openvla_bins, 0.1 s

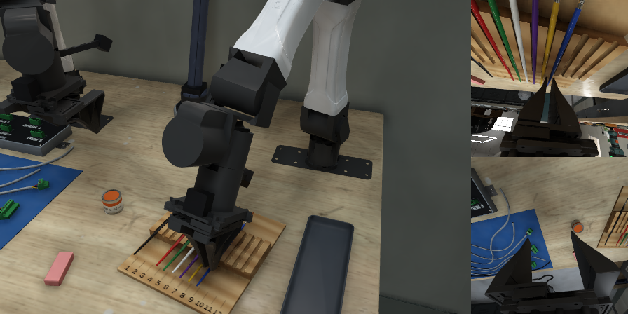R -271 -58 701, -1 83 56, 95 18 -25, 75. L -34 148 583, -25 96 13, 87 28 -40, 9. Camera 481, 1 -83 -56

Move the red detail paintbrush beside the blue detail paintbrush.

128 128 128 128 128 128 255 126 123 125 128 128 128 32
